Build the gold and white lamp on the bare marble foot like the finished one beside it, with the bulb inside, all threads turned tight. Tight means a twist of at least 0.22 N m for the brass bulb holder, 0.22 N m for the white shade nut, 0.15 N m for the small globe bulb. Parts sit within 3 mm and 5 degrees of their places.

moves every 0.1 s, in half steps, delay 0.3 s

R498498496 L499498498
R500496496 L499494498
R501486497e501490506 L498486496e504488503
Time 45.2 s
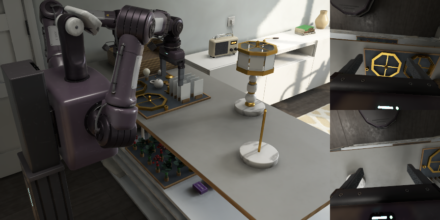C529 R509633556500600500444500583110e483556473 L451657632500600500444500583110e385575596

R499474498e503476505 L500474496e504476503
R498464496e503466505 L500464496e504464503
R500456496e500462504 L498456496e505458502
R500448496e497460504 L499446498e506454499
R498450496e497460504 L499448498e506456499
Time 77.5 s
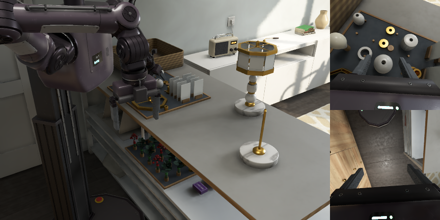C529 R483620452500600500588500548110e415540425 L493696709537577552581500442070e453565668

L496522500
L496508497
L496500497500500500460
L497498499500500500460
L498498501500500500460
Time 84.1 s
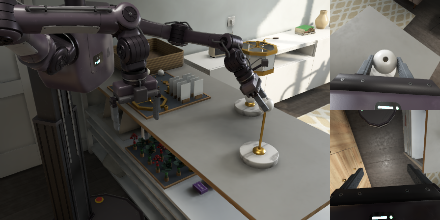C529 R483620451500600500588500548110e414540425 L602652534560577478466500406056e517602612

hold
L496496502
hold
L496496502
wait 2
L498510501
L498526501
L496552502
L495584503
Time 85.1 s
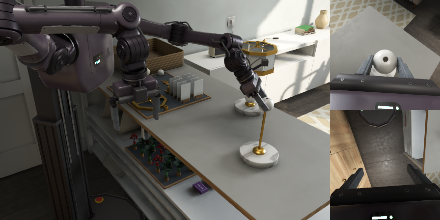C529 R483620451500600500588500548110e414540425 L602651534560577479466500406056e517602612

L498592501
L497586499
L496586500
L496586502
L496580502
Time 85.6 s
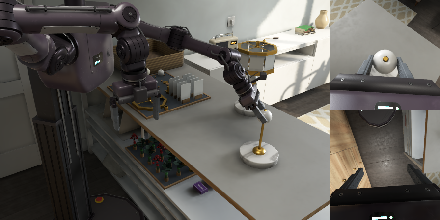C529 R484620451500600500588500548110e414540425 L603667534560577479467500406057e515607612

L496570500
L496550500
L496532500
L496520500
L496514500
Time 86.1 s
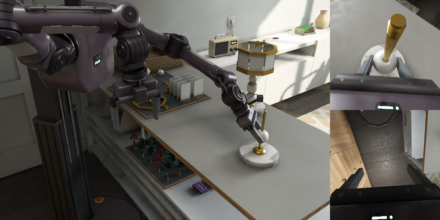C529 R483620451500600500588500548110e414540425 L603690534560577479467500406056e513615607

L496506502
hold
hold
L496498502500500500515
hold
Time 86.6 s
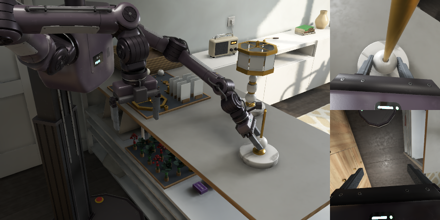C529 R483620451500600500588500548110e414540425 L603696534560577479467500406056e512617604

hold
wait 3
L493492504
L483480507
L470462512
L457444517
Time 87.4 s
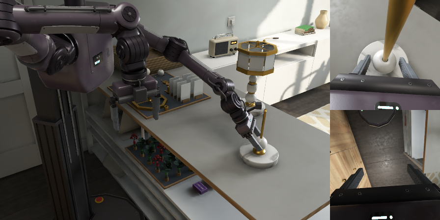C529 R483620451500600500588500548110e414540425 L602696534560577479466500406071e512617604

L454444534500498500500
L463458558500494500500
L470470587500488500500
L469472612499482503500
L469474628499478503496
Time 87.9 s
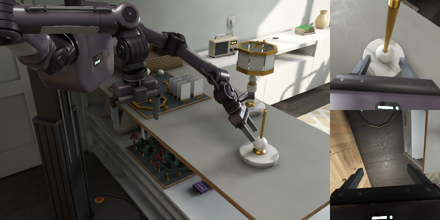C529 R483620451500600500588500548110e414540425 L594685539561577479467500406071e511614617

L469476632501472502500
L467478633501468502490
L468480631499468503500
L469482632499466503483
L467484633501464502500
